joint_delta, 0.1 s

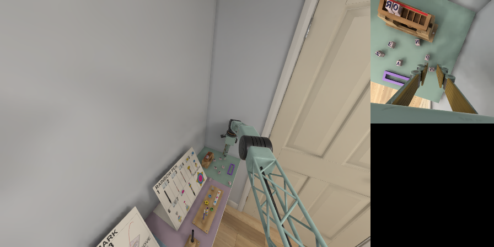R joints -22 81 28 6 71 -83, 1053 447 51, -2 10 -99, 98 22 0, 32. Torso joints 163. Base. Camera 57 260 863, 75 49 -45, 54 -84 0

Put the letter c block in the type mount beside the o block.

R500505499500495500500 B500500500
